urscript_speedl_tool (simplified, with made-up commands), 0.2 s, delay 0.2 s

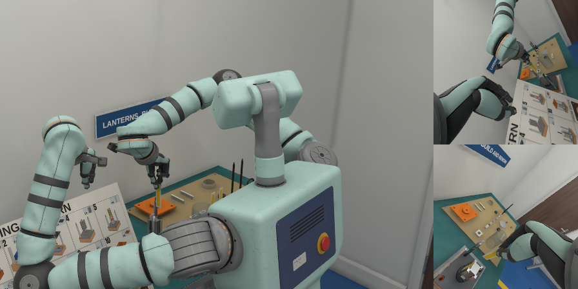R -121 738 1468, 2 100 6, 63 -6 78, 0, tips 13 34 105, 14 44 105, 6 37 55. L -265 634 1260, 1 99 17, -5 17 -98, 9, tips 13 -29 105, 18 -50 105, 4 -50 106. Base. Camera 957, 2 39 92, 100 -5 0

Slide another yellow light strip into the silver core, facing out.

right: speedl(in_tool([-0.009, -0.018, 0.035, -0.02, 0.01, 0.04]), a=5)
right: rq_move(254)
right: set_thumb([0.000, 0.000, 0.000])
right: set_index([0.000, 0.000, 0.000])
right: set_middle([0.000, 0.000, 0.000])
left: speedl(in_tool([0.001, -0.002, 0.000, 0.00, 0.00, 0.00]), a=5)
left: rq_move(229)
left: set_thumb([0.000, 0.000, 0.000])
left: set_index([0.000, 0.000, 0.000])
left: set_middle([0.000, 0.000, 0.000])
set_base([0.000, 0.000, 0.00])
